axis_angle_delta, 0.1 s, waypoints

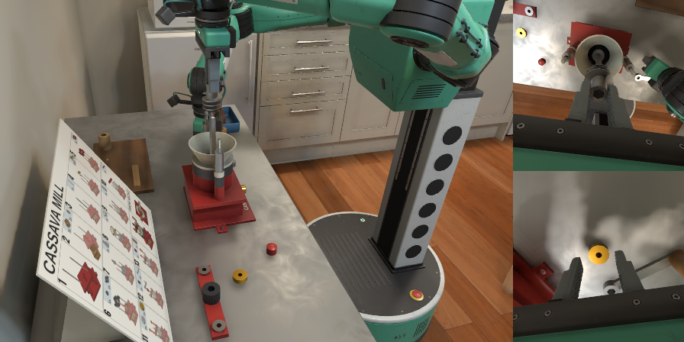R 619 16 40, 1 -1 -100, -34 -94 1, 43. L 631 205 319, 0 -1 -100, 3 -100 1, 22. Camera 772 1031 655, -24 -80 -55, -97 26 5

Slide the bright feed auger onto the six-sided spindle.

right position: -0.1 -0.1 0.1
left position: -0.1 0.0 0.1; rotation: 0.22 0.00 -0.98 0.2; gripper: 0.0
